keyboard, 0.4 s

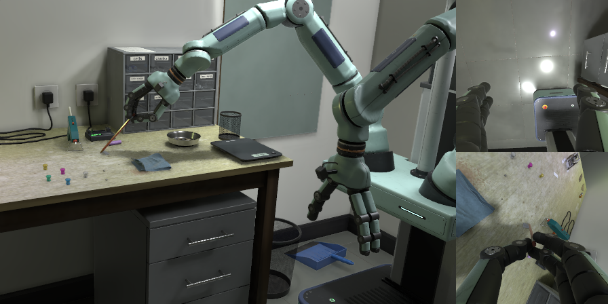R -276 404 1645, -68 73 -2, -71 -66 27, 0, tips 0 -8 176, 15 10 177, -15 3 175. L 286 497 1087, 0 100 0, -54 0 84, 152, tips 0 92 177, 15 -91 178, -15 -91 178. Camera 532, 2 29 96, 100 -6 0

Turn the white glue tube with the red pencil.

R> d8 r1 w6 e1 l1
